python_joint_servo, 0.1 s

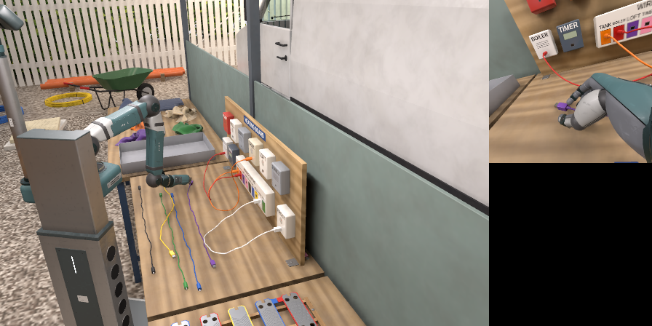R joints 29 69 122 -75 69, 524 -217 40, 82 19 -54, 22 -98 0, 15, tips 15 26 124, 15 68 126, 6 43 74. Torso joints 707. Base. Camera -1257 -964 964, 89 21 -40, 21 -98 -4
arm.servo_j([0.510, 1.206, 2.126, -1.310, 1.198])
arm.gripper.move(0.015)
arm.move_thumb(0.015, 0.026, 0.124)
arm.move_index(0.015, 0.068, 0.126)
arm.move_middle(0.006, 0.043, 0.074)
torso.move(0.707)
base.move(0.000, 0.000, 0.000)

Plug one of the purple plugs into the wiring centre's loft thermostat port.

arm.servo_j([0.511, 1.212, 2.088, -1.278, 1.198])
arm.gripper.move(0.014)
arm.move_middle(0.006, 0.044, 0.075)
